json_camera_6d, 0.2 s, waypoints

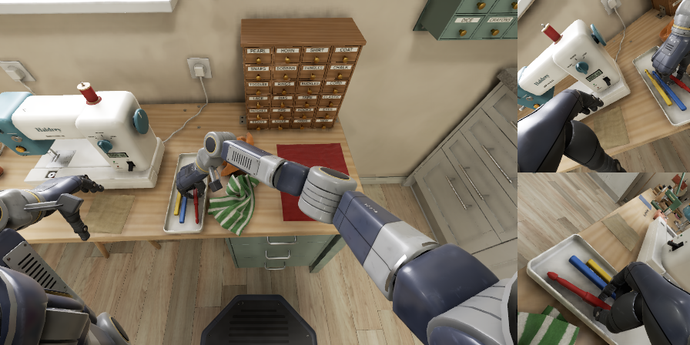R -208 75 748, 0 57 82, -98 16 -11, 2, tips 15 35 124, 16 59 125, 7 45 63, -10 42 56, -22 42 51. L -379 85 516, 0 57 82, 17 81 -56, 96, tips 15 12 123, 21 -106 124, 4 -106 125, -13 -107 122, -28 -104 102. Base. Head 0 55. Camera 903, 0 -57 -82
{"right": {"position": [-0.208, 0.075, 0.748], "rotation": [0.192, 0.805, -0.562, -0.981, 0.158, -0.109], "gripper": 0.002, "thumb": [0.015, 0.035, 0.124], "index": [0.016, 0.059, 0.125], "middle": [0.007, 0.045, 0.063], "ring": [-0.010, 0.042, 0.056], "little": [-0.022, 0.042, 0.051]}, "left": {"position": [-0.379, 0.085, 0.516], "rotation": [0.985, -0.141, 0.100, 0.172, 0.808, -0.564], "gripper": 0.096, "thumb": [0.015, 0.012, 0.123], "index": [0.021, -0.106, 0.124], "middle": [0.004, -0.106, 0.125], "ring": [-0.013, -0.107, 0.122], "little": [-0.028, -0.104, 0.102]}, "base": [0.000, 0.000, 0.000], "head": [0.001, 0.961]}

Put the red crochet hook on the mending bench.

{"right": {"position": [-0.209, 0.071, 0.743], "rotation": [0.192, 0.805, -0.562, -0.981, 0.158, -0.109], "gripper": 0.000, "thumb": [0.016, 0.048, 0.119], "index": [0.018, 0.046, 0.120], "middle": [0.007, 0.045, 0.062], "ring": [-0.010, 0.042, 0.056], "little": [-0.022, 0.042, 0.051]}, "left": {"position": [-0.379, 0.085, 0.516], "rotation": [0.985, -0.141, 0.099, 0.172, 0.807, -0.564], "gripper": 0.096, "thumb": [0.015, 0.012, 0.123], "index": [0.021, -0.106, 0.124], "middle": [0.004, -0.106, 0.125], "ring": [-0.013, -0.107, 0.122], "little": [-0.028, -0.104, 0.102]}, "base": [0.000, 0.000, 0.000], "head": [0.001, 0.961]}
